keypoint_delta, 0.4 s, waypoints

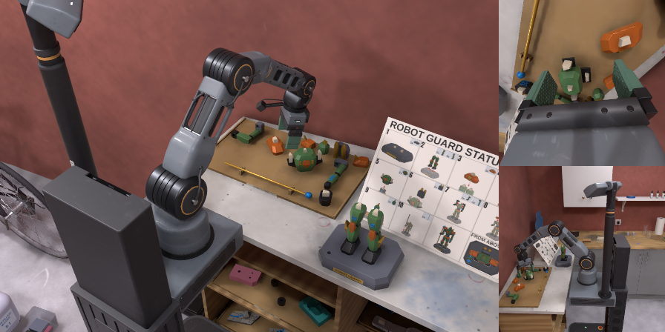R 82 1000 1336, -18 98 -4, -18 1 98, 94. Base. Camera 1121, -2 64 77, 100 4 0

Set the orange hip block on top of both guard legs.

R466538578519503502488500494 B500500500
